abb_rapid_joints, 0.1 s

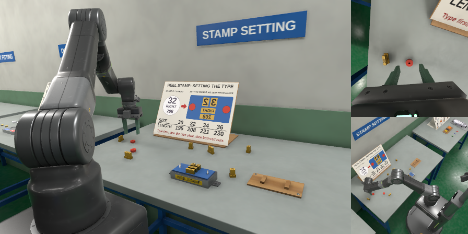R joints -38 59 61 0 59 17, 595 337 58, 0 -1 -100, 36 -93 0, 51. Torso joints 518. Base. Camera -179 -455 392, 80 55 -24, 55 -83 -5
MoveAbsJ [-38.2,59.3,61.5,-0.2,59.4,17.0], vmax, fine, tool0;
g_MoveTo 50.9;
Set_torso [517.6];
Set_base [0.0,0.0,0.0];

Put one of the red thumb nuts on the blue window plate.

MoveAbsJ [-38.1,59.7,61.9,-0.1,58.3,17.0], vmax, fine, tool0;
Set_base [-0.1,0.0,0.0];
